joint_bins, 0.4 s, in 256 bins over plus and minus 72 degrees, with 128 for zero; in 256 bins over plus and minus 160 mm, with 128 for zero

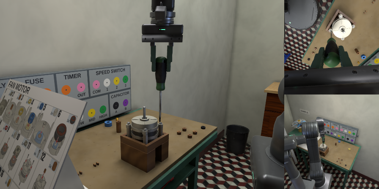R joints -19 13 95 -4 71 89, 443 49 317, 4 -6 -100, 93 37 1, 32. Torso joints 503. Base. Camera 243 608 381, 41 -88 -24, -91 -42 -1

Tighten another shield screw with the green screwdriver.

131 126 130 132 123 36 55 128 128 128 128
